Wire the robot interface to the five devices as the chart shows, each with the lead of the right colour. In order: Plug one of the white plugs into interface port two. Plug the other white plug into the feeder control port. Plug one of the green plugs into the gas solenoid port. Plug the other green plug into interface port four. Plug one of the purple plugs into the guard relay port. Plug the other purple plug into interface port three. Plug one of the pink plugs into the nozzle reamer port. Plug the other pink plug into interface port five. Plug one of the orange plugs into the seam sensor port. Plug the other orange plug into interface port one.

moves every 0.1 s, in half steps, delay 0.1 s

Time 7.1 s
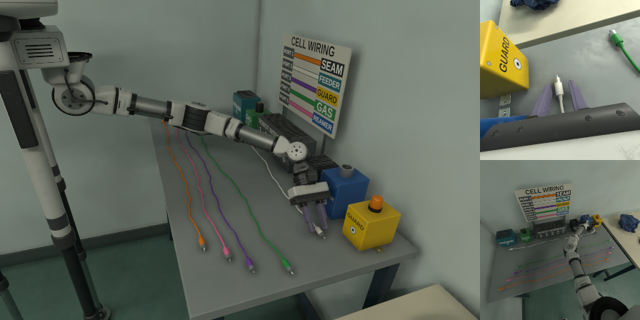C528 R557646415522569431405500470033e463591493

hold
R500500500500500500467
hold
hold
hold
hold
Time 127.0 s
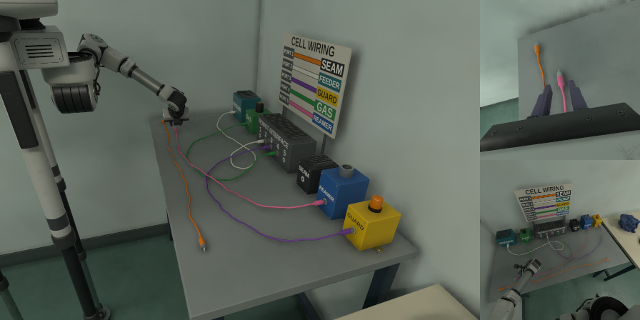C528 R425637595481570569596500527032e359549555

R493532527
R498532512
R499530504
R500518500
hold
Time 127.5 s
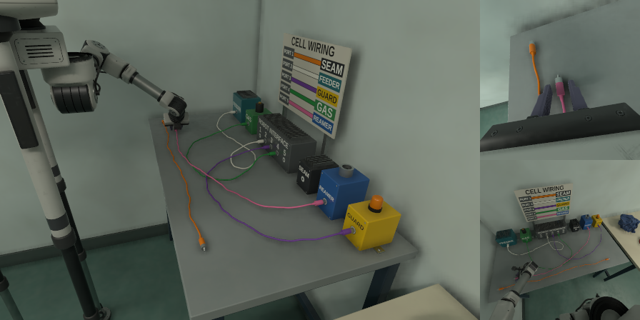C528 R424645598481569569596500527032e360554556

R501500498
R501500498500500500468
hold
hold
hold
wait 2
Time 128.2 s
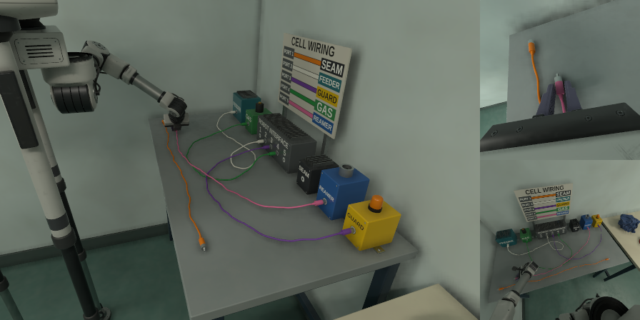C528 R424645598481569569596500527014e360554556

hold
hold
R499480502
R499456502500504500500e492462491
R500426500500514500500
R506408496500524500500
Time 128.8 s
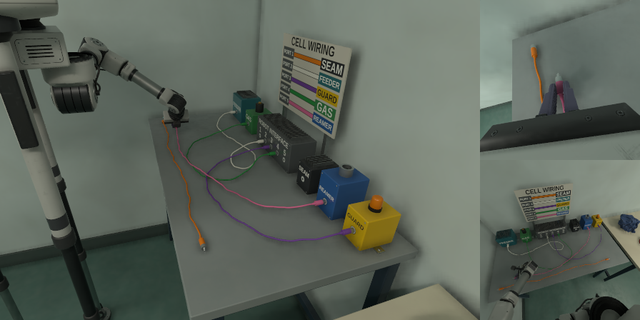C528 R425637598483569570597500523013e358547554

R525408477500532500500e454454474
R549426455500536500500e468474483
R571456433500536500500e501488496
R583480423500534500500e532490506
R588496416500532500500e548500514
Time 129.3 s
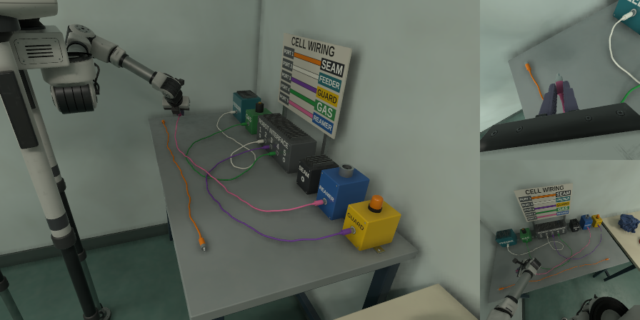C528 R437621586504569572600500494013e354539551

R588500416500530500500e553504518
R588500416500530500500e559506518
R588500416500530500500e566510516
R588500416498532499500e566506512
R586500415498530499500e568508510
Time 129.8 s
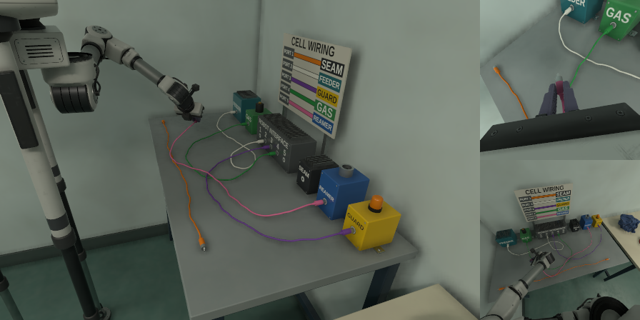C528 R459621564523570568595500468013e370541555

R585500417500530500500e573510508
R586500415500530500500e578512505
R586502415500530500500e580512502
R586502415498530499500e582510496
R586504415498530499500
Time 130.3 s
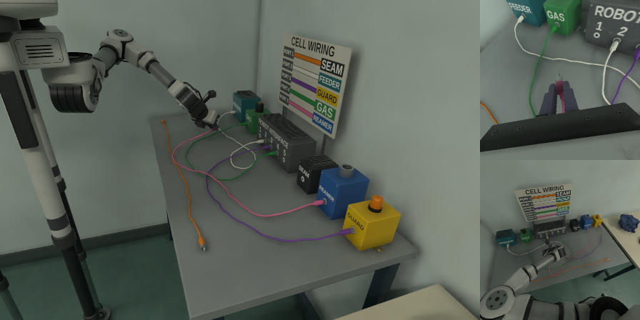C528 R481622542539570560583500445014e390543555

R586506415501532498500
R586508415501532498500
R586508415500530500500e582514481
R586510415498530499500e579512478
R584512414500530500500e581514472
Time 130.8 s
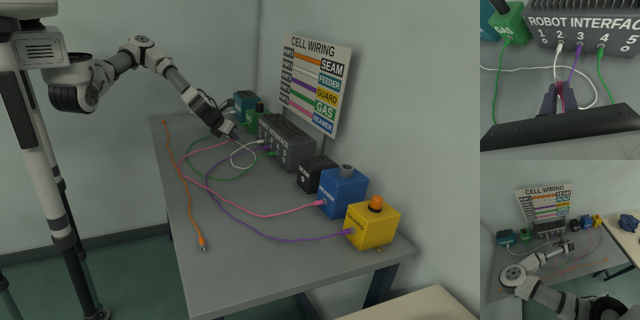C528 R502623521554570548566500425014e410548551

R584514414500530500500e577520471
R584514419500530500500e572518469
R579518434498530499500
R573524453498528499500
R566534478498524499500
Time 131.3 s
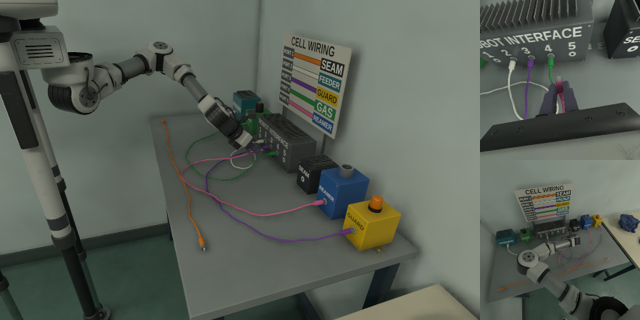C528 R522628502564570533545500411014e427553544

R558540498499520497500
R547540510501516498500
R534530512501514498500
R518518508e503502499
Re500498500
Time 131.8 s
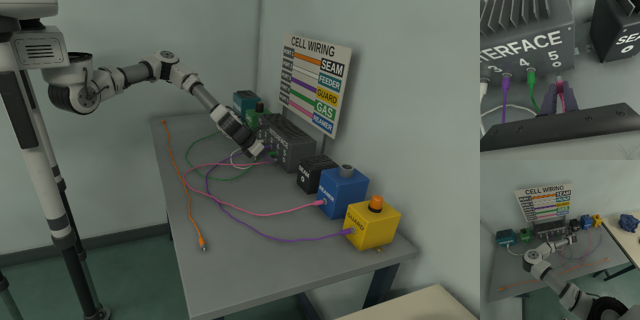C528 R533636503568570524533500406014e430559543

hold
hold
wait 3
R513500504
R527500507
R529500508
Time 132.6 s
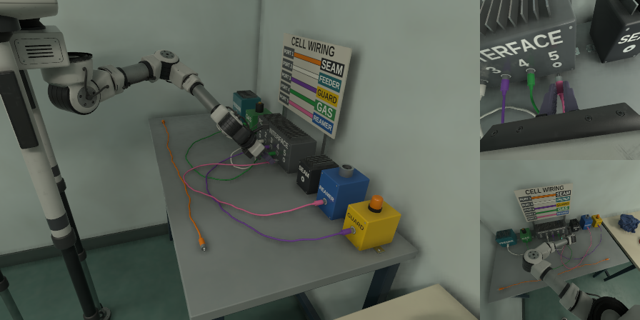C528 R535636504568569524533500406014e431559542

R523498506
R518498508500502500500
R518498508
R520500509500500500500
R524500510
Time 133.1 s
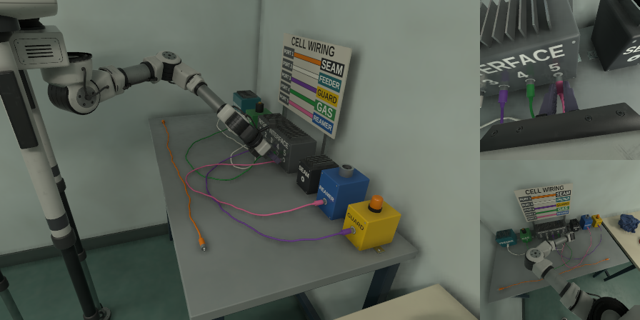C528 R539636505567570523532500405014e433559541

hold
hold
hold
R507498504
R501498503
R499498502
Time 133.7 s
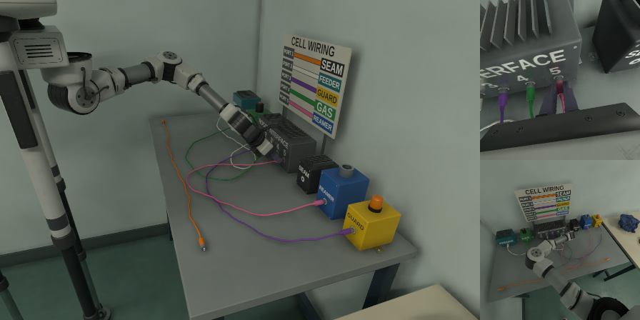C528 R540636505567571523532500405014e433559541

R498498499
hold
hold
R498498499501500498518
hold
